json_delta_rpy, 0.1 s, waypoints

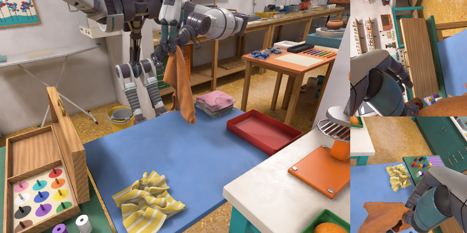R 751 -199 407, -18 9 -98, 62 -76 -18, 0, tips 20 50 151, 25 71 154, 5 68 153. L 691 -190 317, 66 -56 -50, 65 76 0, 36, tips 22 -30 153, 30 -87 155, 6 -87 154. Base. Camera 1412 -621 585, -73 46 -51, 55 83 -5

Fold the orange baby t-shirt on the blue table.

{"right": {"position": {"x": 0.1, "y": 0.3, "z": 0.1}, "rotation": {"roll": 0.0, "pitch": 0.0, "yaw": -0.1}, "thumb": {"thumb_x": 6.2, "thumb_y": 29.9, "thumb_z": -14.1}, "index": {"index_x": 3.5, "index_y": -23.2, "index_z": -9.6}, "middle": {"middle_x": 1.5, "middle_y": -9.1, "middle_z": -4.1}}, "left": {"position": {"x": 10.3, "y": -9.6, "z": -6.2}, "rotation": {"roll": 0.0, "pitch": 0.4, "yaw": 0.1}, "grip": 0.25, "thumb": {"thumb_x": -0.5, "thumb_y": -1.9, "thumb_z": -0.6}, "index": {"index_x": 0.0, "index_y": 2.8, "index_z": -0.7}, "middle": {"middle_x": 0.0, "middle_y": 1.0, "middle_z": 0.0}}, "base": {"forward": -0.4, "left": 0.0, "turn_left": 0.0}}
